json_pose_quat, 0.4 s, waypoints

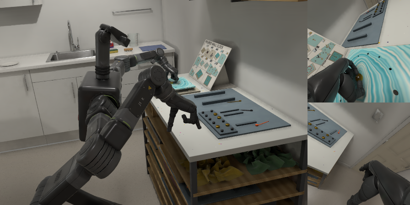R 339 -337 186, 0 0 -100, 100 0 0, 65, tips 15 -9 124, 15 99 126, 7 44 74, -10 40 66, -21 39 60. L 430 652 38, 1 -1 -100, -80 60 -1, 10, tips 17 -30 106, 18 -64 108, 7 -45 62, -10 -43 56, -22 -42 51. Base. Camera 181 -1267 645, 6 93 -36, 99 -9 -7
{"right": {"position": [0.339, -0.337, 0.186], "rotation": [0.003, -0.707, -0.707, 0.000], "gripper": 0.065, "thumb": [0.015, -0.009, 0.124], "index": [0.015, 0.099, 0.126], "middle": [0.007, 0.044, 0.074], "ring": [-0.010, 0.040, 0.066], "little": [-0.021, 0.039, 0.060]}, "left": {"position": [0.430, 0.652, 0.038], "rotation": [0.003, -0.449, 0.893, -0.005], "gripper": 0.010, "thumb": [0.017, -0.030, 0.106], "index": [0.018, -0.064, 0.108], "middle": [0.007, -0.045, 0.062], "ring": [-0.010, -0.043, 0.056], "little": [-0.022, -0.042, 0.051]}, "base": [0.000, 0.000, 0.000]}

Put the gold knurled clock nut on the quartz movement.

{"right": {"rotation": [0.004, -0.707, -0.707, -0.001], "index": [0.015, 0.103, 0.125], "ring": [-0.010, 0.040, 0.065]}, "left": {"position": [0.429, 0.652, 0.037], "rotation": [0.001, -0.478, 0.879, -0.002], "gripper": 0.006, "index": [0.018, -0.063, 0.107], "middle": [0.007, -0.044, 0.063], "little": [-0.021, -0.042, 0.051]}, "base": [0.000, -0.001, 0.000]}
